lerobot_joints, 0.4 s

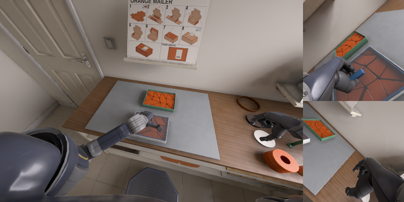R joints 105 96 -85 116 97 -55 1, 380 -381 263, 0 1 -100, 98 18 0, 35, tips 15 13 125, 15 80 125, 7 44 74, -10 40 66, -21 39 59. L joints 68 29 -108 119 1 -79 46, 403 101 72, 2 -1 -100, -100 8 -3, 12, tips 15 -34 123, 20 -62 125, 4 -61 125, -13 -60 121, -28 -57 109. Torso joints 662. Base. Head 13 50. Camera 103 16 669, 63 15 -76, 23 -97 0
{"right_j1.pos": 105.1, "right_j2.pos": 96.2, "right_j3.pos": -84.8, "right_j4.pos": 115.8, "right_j5.pos": 97.4, "right_j6.pos": -55.2, "right_j7.pos": 1.3, "right_grip.pos": 36, "right_thumb_x.pos": 14.9, "right_thumb_y.pos": 12.5, "right_thumb_z.pos": 124.5, "right_index_x.pos": 14.8, "right_index_y.pos": 80.4, "right_index_z.pos": 125.3, "right_middle_x.pos": 6.7, "right_middle_y.pos": 43.9, "right_middle_z.pos": 73.8, "right_ring_x.pos": -9.9, "right_ring_y.pos": 40.2, "right_ring_z.pos": 65.9, "right_little_x.pos": -21.3, "right_little_y.pos": 38.7, "right_little_z.pos": 59.2, "left_j1.pos": 67.7, "left_j2.pos": 28.7, "left_j3.pos": -107.8, "left_j4.pos": 118.5, "left_j5.pos": 1.5, "left_j6.pos": -79.3, "left_j7.pos": 45.6, "left_grip.pos": 13, "left_thumb_x.pos": 14.8, "left_thumb_y.pos": -34.2, "left_thumb_z.pos": 123.5, "left_index_x.pos": 20.2, "left_index_y.pos": -61.6, "left_index_z.pos": 125.2, "left_middle_x.pos": 3.9, "left_middle_y.pos": -60.8, "left_middle_z.pos": 125.0, "left_ring_x.pos": -12.9, "left_ring_y.pos": -59.9, "left_ring_z.pos": 121.4, "left_little_x.pos": -27.8, "left_little_y.pos": -57.4, "left_little_z.pos": 109.4, "t1.pos": 661.6, "forward.pos": 0.0, "left.pos": 0.0, "turn_left.pos": 0.0, "pan.pos": 13.0, "tilt.pos": 49.9}

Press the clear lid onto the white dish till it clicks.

{"right_j1.pos": 104.8, "right_j2.pos": 96.5, "right_j3.pos": -84.5, "right_j4.pos": 115.7, "right_j5.pos": 97.7, "right_j6.pos": -55.4, "right_j7.pos": 1.4, "right_grip.pos": 36, "right_thumb_x.pos": 15.1, "right_thumb_y.pos": 12.7, "right_thumb_z.pos": 124.5, "right_index_x.pos": 14.8, "right_index_y.pos": 80.6, "right_index_z.pos": 125.3, "right_middle_x.pos": 6.7, "right_middle_y.pos": 43.9, "right_middle_z.pos": 73.9, "right_ring_x.pos": -9.9, "right_ring_y.pos": 40.1, "right_ring_z.pos": 65.9, "right_little_x.pos": -20.9, "right_little_y.pos": 38.8, "right_little_z.pos": 59.0, "left_j1.pos": 68.2, "left_j2.pos": 28.6, "left_j3.pos": -109.2, "left_j4.pos": 117.3, "left_j5.pos": 0.9, "left_j6.pos": -78.6, "left_j7.pos": 46.2, "left_grip.pos": 0, "left_thumb_x.pos": 17.9, "left_thumb_y.pos": -61.4, "left_thumb_z.pos": 112.0, "left_index_x.pos": 19.9, "left_index_y.pos": -45.8, "left_index_z.pos": 119.3, "left_middle_x.pos": 4.5, "left_middle_y.pos": -51.6, "left_middle_z.pos": 121.3, "left_ring_x.pos": -12.0, "left_ring_y.pos": -55.4, "left_ring_z.pos": 120.2, "left_little_x.pos": -27.8, "left_little_y.pos": -57.4, "left_little_z.pos": 109.4, "t1.pos": 659.8, "forward.pos": 0.0, "left.pos": -0.1, "turn_left.pos": 0.0, "pan.pos": 13.0, "tilt.pos": 50.0}
